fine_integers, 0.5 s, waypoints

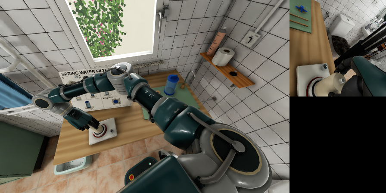R 438 109 141, -1 1 -100, -82 -58 0, 41, tips 16 19 124, 24 75 125, 6 75 125, -10 43 56, -22 42 51. Base. Head -31 53. Camera 118 -38 658, 51 -31 -80, -51 -86 0
43836,10864,14125,-27859,14411,168,4083,1560,1915,12422,2418,7514,12507,647,7483,12514,-1028,4283,5608,-2186,4153,5069,0,0,0,-5402,9255

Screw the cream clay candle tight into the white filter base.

43803,10830,14188,-20669,23521,117,2614,1663,3866,12021,2203,6586,12359,659,6543,12267,-1064,4230,5582,-2114,4074,5146,13,-18,-1,-5396,9255
